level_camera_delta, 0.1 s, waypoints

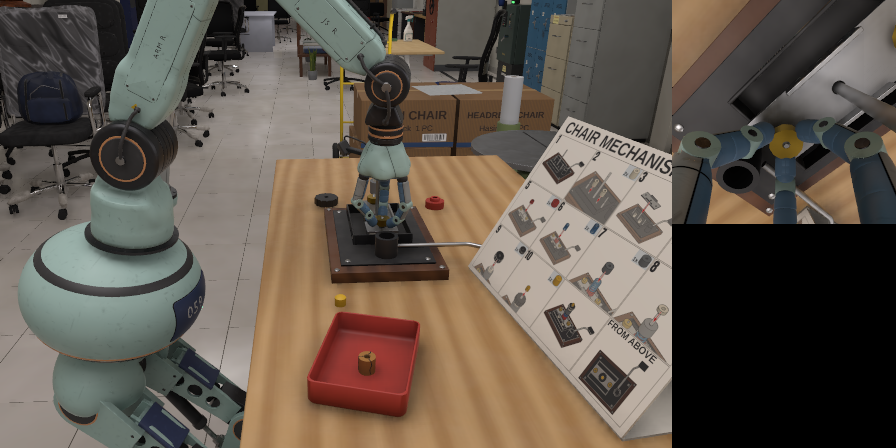R 83 394 962, 0 100 9, 93 -3 36, 21, tips 0 -17 146, 17 9 147, -15 10 146. Base. Camera 1304, 0 39 92, 100 0 0

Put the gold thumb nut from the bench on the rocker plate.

R499500501500584508486t500511495i481490489m516492491 B500500500
